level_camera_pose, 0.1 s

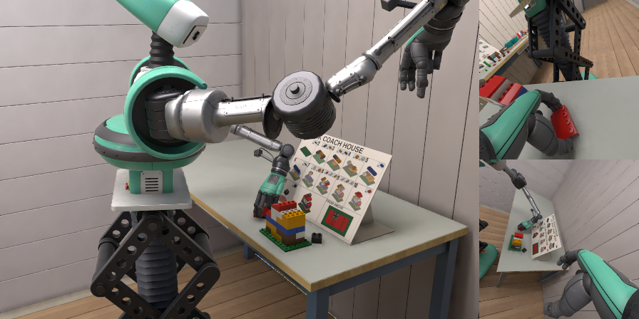R 361 141 946, 0 100 1, 7 -1 100, 77, tips 15 1 124, 24 93 125, 6 92 125, -10 40 66, -22 39 59. L 74 648 1485, -16 98 8, 43 0 90, 60, tips 15 -9 124, 24 -84 125, 6 -84 125, -10 -40 66, -21 -39 59. Base. Camera 1426, 0 30 96, 100 1 0
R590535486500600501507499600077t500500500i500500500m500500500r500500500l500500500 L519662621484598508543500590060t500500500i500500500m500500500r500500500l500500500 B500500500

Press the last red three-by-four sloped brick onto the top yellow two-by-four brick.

Ri500501500l501500499 L519662621484598508543500590044t501468495i499509500m499514497r500500497l500500497
